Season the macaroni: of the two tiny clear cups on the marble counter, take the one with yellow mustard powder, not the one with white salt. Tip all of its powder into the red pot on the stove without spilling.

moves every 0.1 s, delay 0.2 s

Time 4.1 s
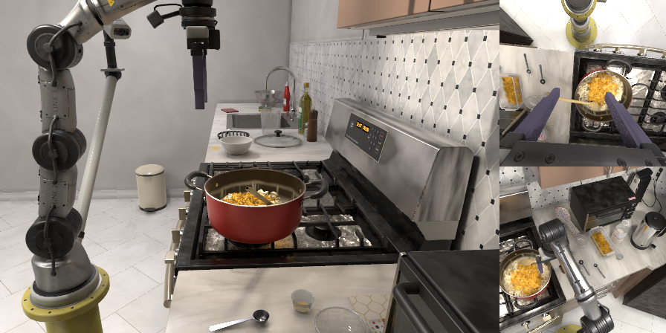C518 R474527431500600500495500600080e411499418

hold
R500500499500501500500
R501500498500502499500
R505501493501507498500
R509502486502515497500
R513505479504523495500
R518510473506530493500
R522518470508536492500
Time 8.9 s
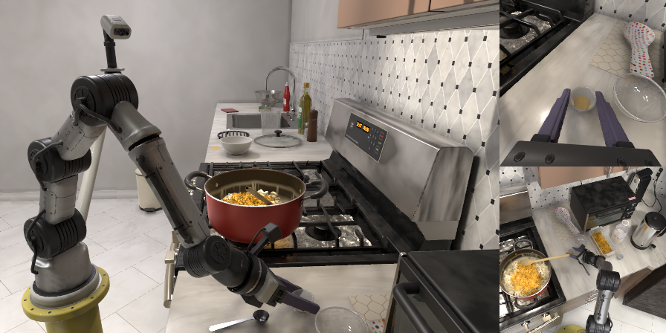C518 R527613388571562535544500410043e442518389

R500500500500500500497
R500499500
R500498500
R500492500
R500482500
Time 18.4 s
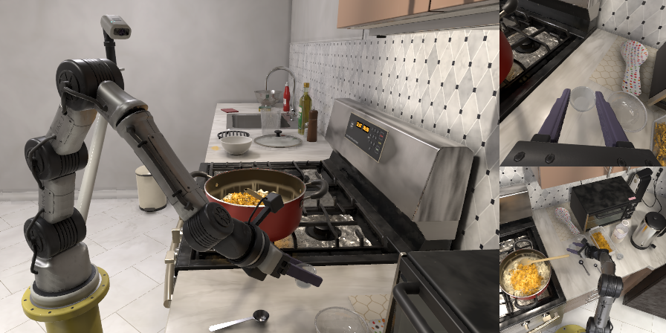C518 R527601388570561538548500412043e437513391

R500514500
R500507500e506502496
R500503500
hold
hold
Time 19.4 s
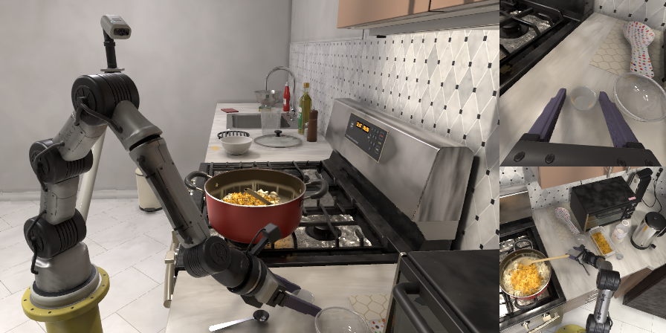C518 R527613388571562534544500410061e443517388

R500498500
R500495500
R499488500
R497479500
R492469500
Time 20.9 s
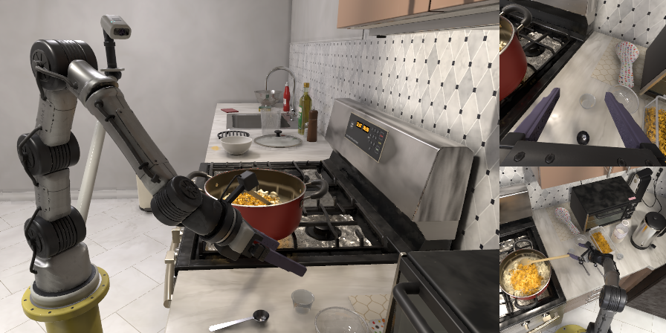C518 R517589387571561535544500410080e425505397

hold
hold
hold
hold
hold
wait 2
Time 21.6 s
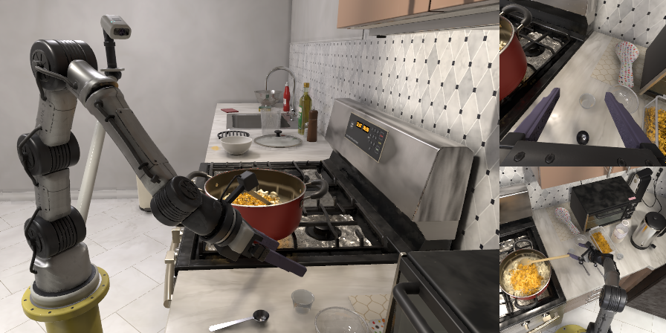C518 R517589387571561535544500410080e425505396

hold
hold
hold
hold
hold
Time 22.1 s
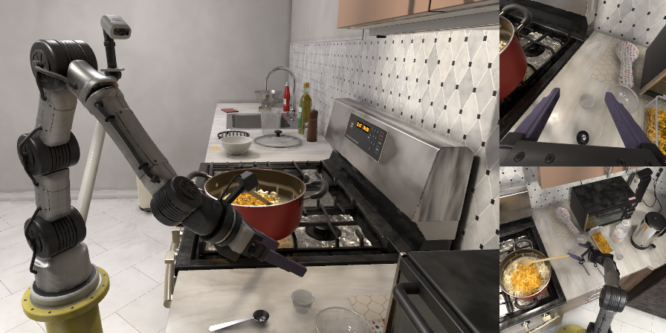C518 R517589387571561535544500410080e425505396

hold
hold
hold
hold
hold
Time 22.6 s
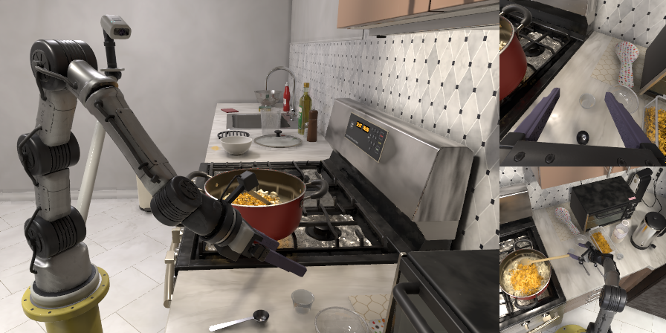C518 R517589387571561535544500410080e425505396

done
